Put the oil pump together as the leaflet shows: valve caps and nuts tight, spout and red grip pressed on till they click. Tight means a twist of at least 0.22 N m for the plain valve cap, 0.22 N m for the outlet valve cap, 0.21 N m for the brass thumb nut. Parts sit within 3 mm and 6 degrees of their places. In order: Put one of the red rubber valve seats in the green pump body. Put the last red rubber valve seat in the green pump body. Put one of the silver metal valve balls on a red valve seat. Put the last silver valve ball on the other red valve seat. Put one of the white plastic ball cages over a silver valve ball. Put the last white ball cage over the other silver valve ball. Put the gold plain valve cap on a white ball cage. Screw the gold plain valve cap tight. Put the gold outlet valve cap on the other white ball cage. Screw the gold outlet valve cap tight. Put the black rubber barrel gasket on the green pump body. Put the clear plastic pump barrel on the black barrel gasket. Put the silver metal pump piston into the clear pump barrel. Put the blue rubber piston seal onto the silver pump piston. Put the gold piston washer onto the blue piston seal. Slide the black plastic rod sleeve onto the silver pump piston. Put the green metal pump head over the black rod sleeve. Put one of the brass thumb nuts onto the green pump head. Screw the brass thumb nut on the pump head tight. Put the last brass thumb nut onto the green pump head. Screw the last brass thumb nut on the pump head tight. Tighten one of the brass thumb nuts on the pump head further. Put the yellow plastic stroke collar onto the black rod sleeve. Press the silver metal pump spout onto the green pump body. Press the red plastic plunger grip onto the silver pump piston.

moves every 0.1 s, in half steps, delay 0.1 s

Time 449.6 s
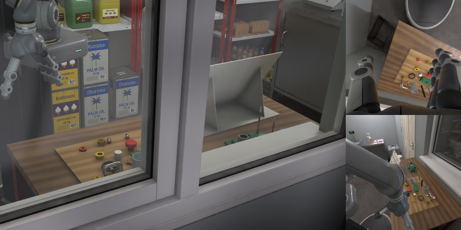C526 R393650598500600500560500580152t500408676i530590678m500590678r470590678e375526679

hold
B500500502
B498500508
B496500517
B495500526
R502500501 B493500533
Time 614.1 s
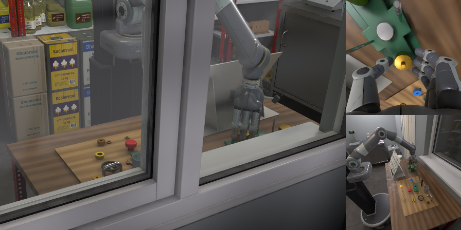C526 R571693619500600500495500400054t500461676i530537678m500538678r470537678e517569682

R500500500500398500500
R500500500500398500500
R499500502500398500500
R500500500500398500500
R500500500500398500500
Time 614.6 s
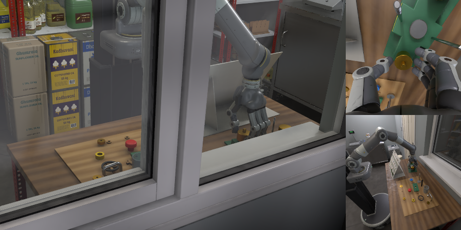C526 R571693619500600500581500441054t500461676i530537678m500538678r470537678e510570676

R500500500500398500500
R500500500500398500500
R500500500500398500500
R498500499499398502500
R498500499499402502500
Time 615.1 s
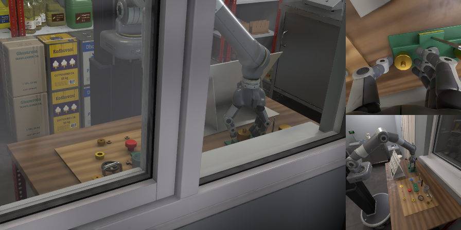C526 R571693619500600500594500535054t500461676i530537678m500538678r470537678e504572671

R500500500500434500500
R500500500500474500500
hold
hold
Rt500503500i500498500m500497500r500498500
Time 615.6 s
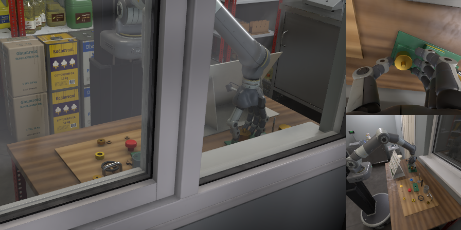C526 R571693619500600499579500561054t500461676i530537678m500538678r470537678e503573670

R500498500500502500500t500505500i500496500m500495500r500496500
Rt500506500i500495500m500495500r500496500
R500500500500508500500t500506500i500496500m500495500r500496500
R500500500500544500500t500505500i500496500m500495500r500496500
R500500500500584500500t500500499i500496501m500499500r500496501e510496508
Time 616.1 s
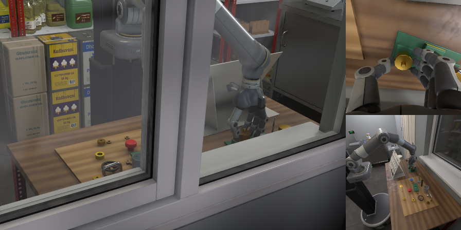C526 R571693619500600500583500555044t500466676i530532678m500533678r470532678e503572670

R500500500500600500500t500506498i500499500m500497499r500499500
R500500500501602498500t500516496i500495499m500492498r500495499
R500500500501604498500t500524492i500491497m500488497r500491497
R502500501500604500500t500521493r500493497
R504500499500602500500t500519494m500486497r500495499
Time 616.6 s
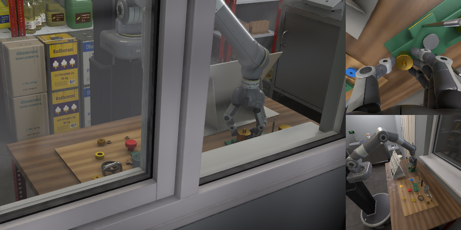C526 R570693620500600500589500454041t500470675i530523676m500534678r470523676e509570675

R505498497500602500500t500514496i500499500m500488498r500499500
R503498497500602500500t500512497i500502501m500489498r500501501
R503498497500602500500t500510497i500503501m500490498r500503501
R501498496500602500500t500509498i500503501m500491498r500504501
R501500496499602502500t500508498i500503501m500492499
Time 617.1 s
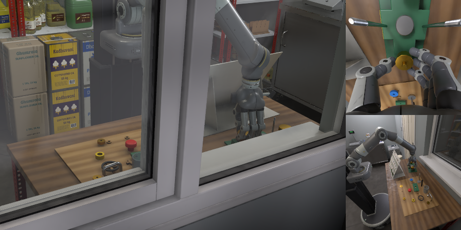C526 R571693620500600500511500401042t500469676i530524676m500534678r470524676e515569680

R501500496499604502500t500507499m500491499
R499500496500604500500t500507498
R499500496500602500500i500501500
R499500497500602500500i500501500m500492498r500501500
R499500497498604499500
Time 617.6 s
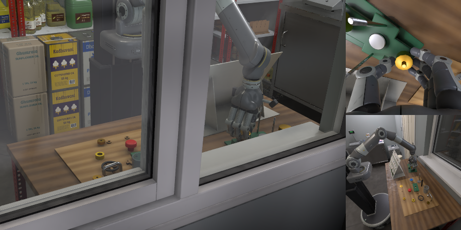C526 R571693620500600500423500436043t500468676i530526677m500534679r470526677e523570687

R497500497500604500500
R498500499500602500500t500509498m500492498
R499500497500594500500t500510498i500499500m500491498r500499500
R496500499500558500500t500511497m500490498
R496500499499520502500e500500500
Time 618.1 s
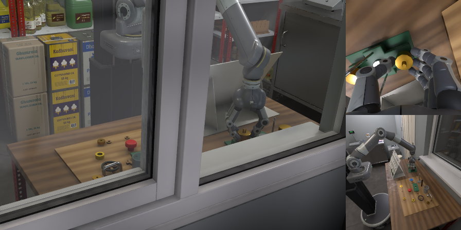C526 R571693619500600500401500514042t500469676i530526677m500534678r470526677e529572692

Rt500509498
R496500499500500500500t500508498m500492498
R496500499500504500500t500510497m500490498
R496500499500522500500t500518494i500496498m500486496r500496499
R496500499500542500500t500523492i500492498m500482496r500493498
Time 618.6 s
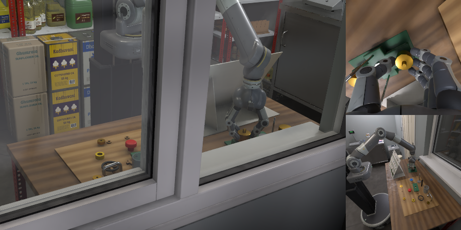C526 R571693620500600500402500522042t500469676i530525677m500534678r470525677e529572692

R496500499500552500500t500523492i500493498r500493498
R494498498500554500500t500523492i500495499m500481495r500495499
R494498500500554500500t500523492m500480495
R492498499500554500500m500479495
R492498499500556500500m500479494
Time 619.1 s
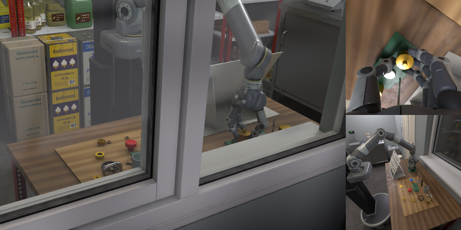C526 R572693619500600500424500565041t500471675i530519675m500535679r470518675e533574695

R493500502500552500500
R493500502500532500500
R494498504500512500500
R494498504
hold
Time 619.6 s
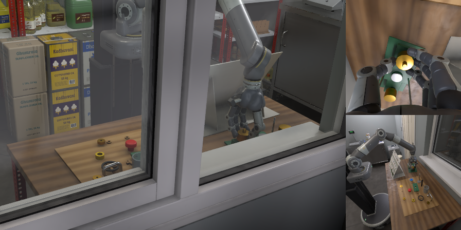C526 R572693619500600500441500581040t500471676i530518675m500535679r470518675e535575697

Rt500517495m500484496
Rt500506498m500494499
Rt500499500i500501500m500501500r500501500
Rt500498500i500503500m500502500r500502500
Rt500498500i500504500m500504500r500504500
Rt500498499i500505500m500505500r500505500
Rt500492500i500515502m500507500r500515502
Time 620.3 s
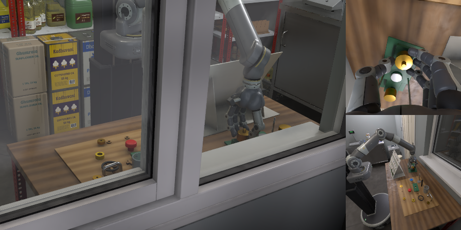C526 R571693619500600500442500581049t500466676i530521675m500538679r470521675e535575697

Rt500491499i500515502m500503499r500515502
R500498500i500513502m500499499r500513502
R500482500t500497500i500507502
R500466500i500504501m500498500r500504501
R499460502t500501501
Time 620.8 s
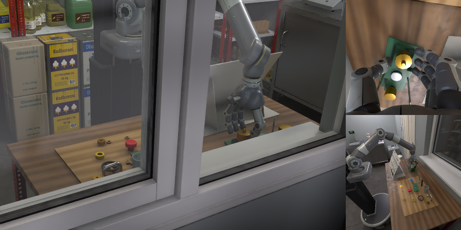C526 R571689619500600500442500581058t500458676i530537678m500539678r470537677e534572698

R499466502t500501500
R500478500t500501500
hold
hold
hold
Rt500498501i500505501m500502501r500505501
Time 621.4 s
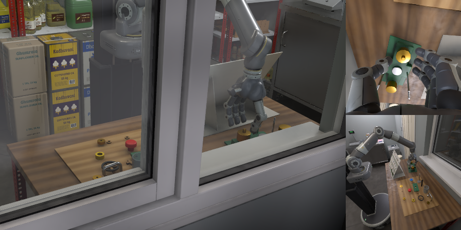C526 R571684619500600500442500581057t500459676i530538678m500539678r470538678e533570699

Rt500485505i500520502m500515504r500523503
Rt500466505i500552498m500532504r500550500
Rt500454500i500571485m500539501r500566488
Rt500460495i500564478m500537496r500555483
Rt500477494i500533484r500539479
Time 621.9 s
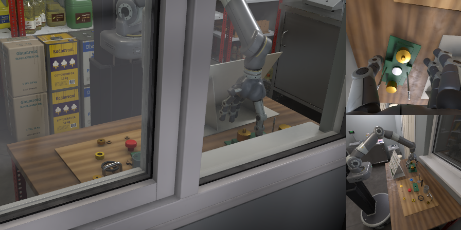C526 R571684619500600500442500581138t500417680i530608669m500579681r470603672e533570699

Rt500490496i500514490r500518487
Ri500506495r500511491
Ri500509492
R496490499t500507500i500507494m500492500
R489476496500498500500t500512500m500488500
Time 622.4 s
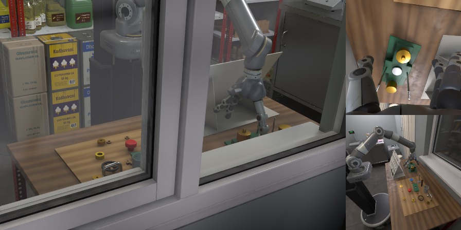C526 R571684619500600500442500581152t500409676i530623659m500588678r470624657e533570699

R470468488500492500500t500512500m500489500
R448472479500486500500t500509499m500490499
R429478473500482500500t500507499m500489499
R416478468500478500500t500506500m500489500
R412476467502478501500t500506500m500488500
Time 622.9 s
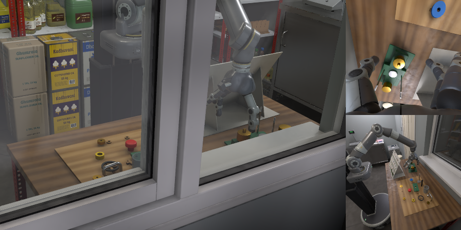C526 R555676613500600499431500572121t500425676i530624657m500569678r470625657e525562696

R414478466502478501500t500507500m500487500
R416480466500478500500t500508500m500488500
R416478468500478500500t500508500m500488500
R414476468500478500500t500509500m500488500
R414480468500478500500t500509500m500495500
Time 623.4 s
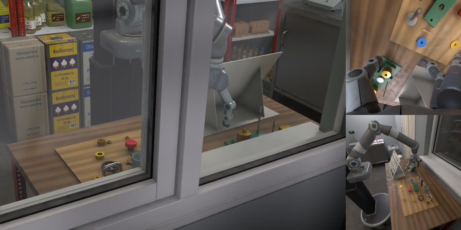C526 R532670604500600500417500555093t500434676i530624657m500551678r470625657e513556690

R421480470500480500500t500510500m500495500
R431482473500482500500t500510500
R440484476499486502500t500510500
R448486479499488502500t500509500
R451490482500488500500t500501500m500494500r500499501
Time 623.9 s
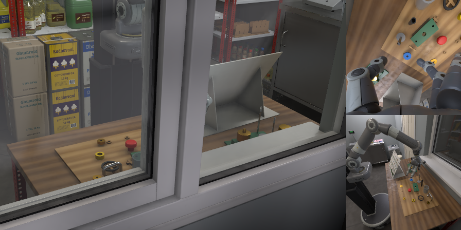C526 R513666596500600499409500541075t500448676i530625657m500546678r470625657e503554685

R451492482500488500500t500509499i500497503m500481497r500494505
R447496481500486500500t500502500i500500499m500498500r500500501
R446500480500486500500t500503500i500501499m500505501r500501499
R446504478500486500500i500502498m500511501
R448510479500486500500
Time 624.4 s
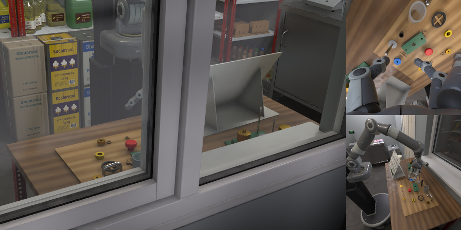C526 R500665591500600500405500530067t500452676i530624657m500542678r470623658e498554682

R451516482500488500500r500501499
R453520483500490500500
R453522483500488500500
R455524483499488502500e471514478
R455524483499488502500e471514478
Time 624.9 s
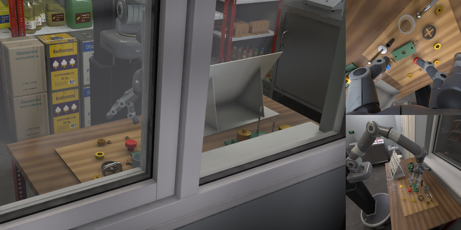C526 R486671585500600500401500517070t500452676i530624657m500546678r470624657e489558674

R453524483500488500500e475518479
R450526479498488499500
R444530478498486499500
R440532478500484500500
R440532478500486500500
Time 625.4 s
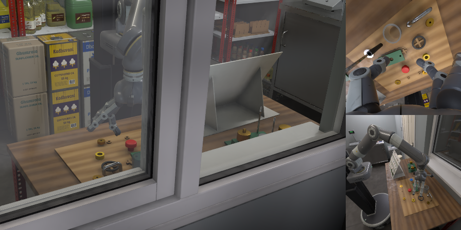C526 R471678579500600500400500503070t500452676i530624657m500546678r470625657e481565667

R446534478498486499500
R451536482498488499500
R461540485500490500500
R472546489500492500500
R484544492
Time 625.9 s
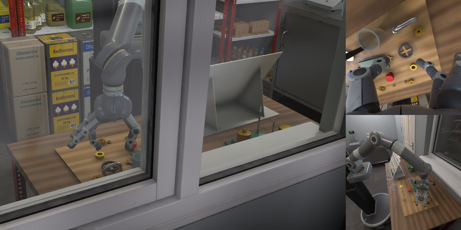C526 R460689575500600501400500492070t500452676i530624657m500546678r470625657e474574660

R490534497
R497520501
R500508500
hold
hold
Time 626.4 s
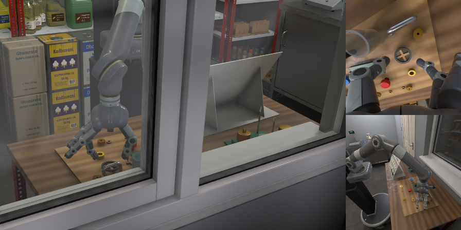C526 R458695574500600500400500492070t500452676i530624657m500546678r470625657e473577659

hold
R501512503
R501526503
R499532502
R500530500
R500524500
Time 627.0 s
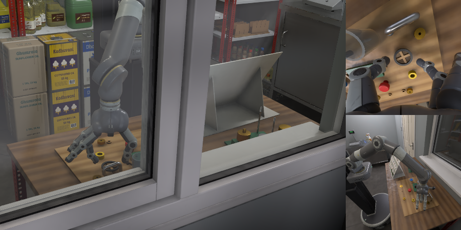C526 R458700574500600500400500492070t500452676i530624657m500546678r470625657e473580657

R499520502
R500510500
hold
hold
hold
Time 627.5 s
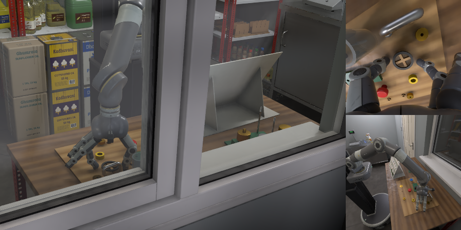C526 R458703574500600500400500492070t500452676i530624657m500546678r470625657e473581657

Rt500509500m500492500
Rt500502500m500497500r500500501
Rt500505499i500495504m500492499r500495504
Rt500505500i500501500m500495500r500500501
Ri500501499
Rt500505500m500497501
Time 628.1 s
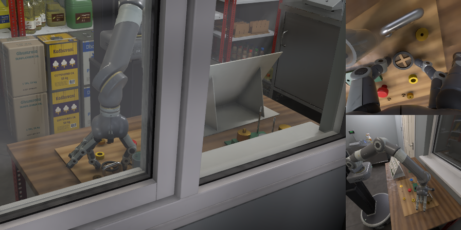C526 R458703574500600500400500492056t500458676i530623658m500538678r470620661e473581657

Rt500502500i500500501m500497500
Rt500503499i500494505m500493499r500497502
R500494500t500503499i500493506r500493506
R500480500t500506499i500491508m500492499r500492507
R505466504500498500500i500496503r500495504
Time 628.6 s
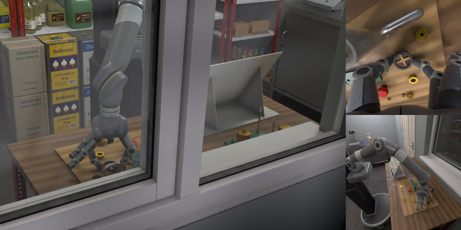C526 R458702574500600500400500492049t500461676i530616665m500533678r470617664e473580657

R513458506500496500500m500496500
R530456512500494500500r500499501
R551458519500490500500m500499500r500501499
R568456524500486500500t500502500i500501499r500503497
R580452531502484501500t500501500i500502498r500505496
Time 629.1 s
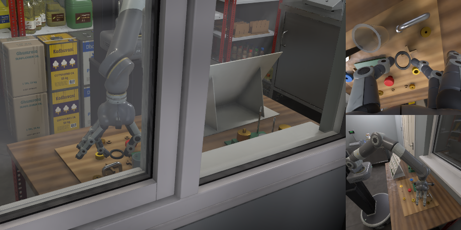C526 R467691578500600499401500486043t500465675i530613667m500531678r470613667e479570663

R586450532502482501500i500503497r500507494
R588452533502482501500i500504497r500508494
R584452532502482501500i500504497m500499500r500507494
R580454531502482501500i500504497m500499500
R577456529500484500500m500501500r500505496
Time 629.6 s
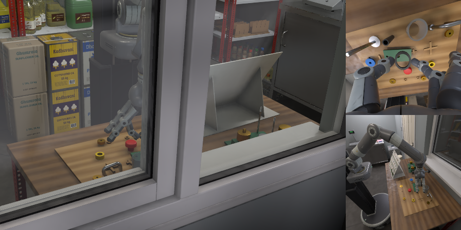C526 R490678587500600500405500469043t500465675i530618663m500531678r470617664e488559674

R577456529500484500500i500502498m500499500r500505496
R579458530503484499500i500502498
R579466530503484499500m500499500r500503497e517482525
R579478530502484501500e518486521
R582486531500482500500i500501499
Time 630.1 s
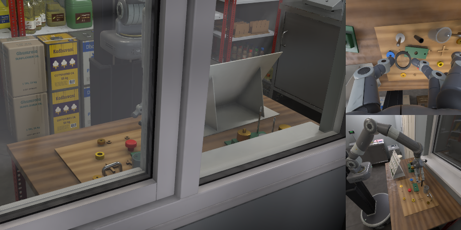C526 R509668595500600500410500456044t500465675i530620660m500532678r470621660e493553681

R585494530500482500500
R584498532502482501500
R586500532503482499500
R590500534501482498500r500505496
R592498534500482500500
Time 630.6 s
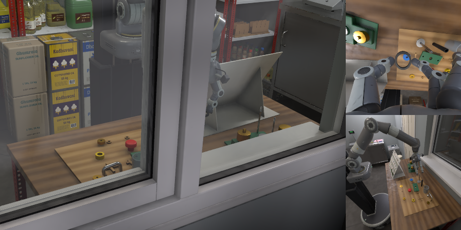C526 R535666604500600500420500440044t500465675i530621659m500532678r470618663e503552687

R592498534500482500500
R590500534500480500500
R588500533501480498500
R589500536501482498500i500501500
R592498534498482499500
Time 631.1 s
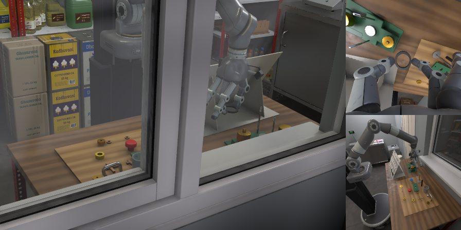C526 R560665614500600501432501426044t500465675i530621659m500532678r470622659e512556690

R594500535498480499500
R591506536500480500500
R581524529500484500500i500500499
R564550523501488498500
R547570517501490498500
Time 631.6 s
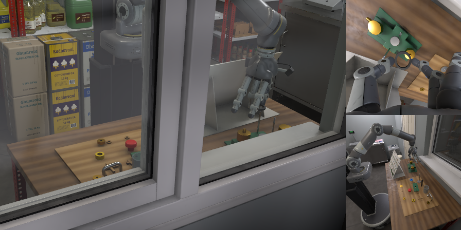C526 R584669624500600500446500416044t500465675i530621660m500532678r470622659e523565692

R532578512501492498500
R519576506
R511566504498498499500
R506552502
R502538501
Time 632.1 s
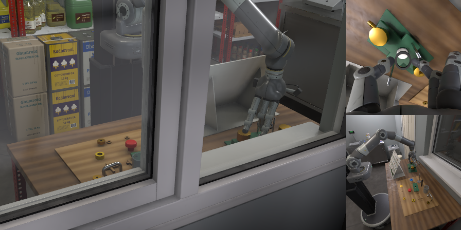C526 R591689626499600500450500413044t500465675i530618663m500532678r470622659e529576689

R500522500
hold
R499502502
R500500500
hold
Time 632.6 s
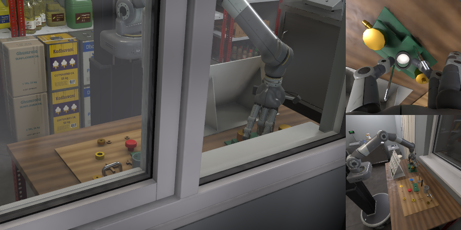C526 R591693626500600500450500413044t500465675i530618663m500532678r470622659e530577689

R500504500
R500514500
R500518500
R500514500
R500506500
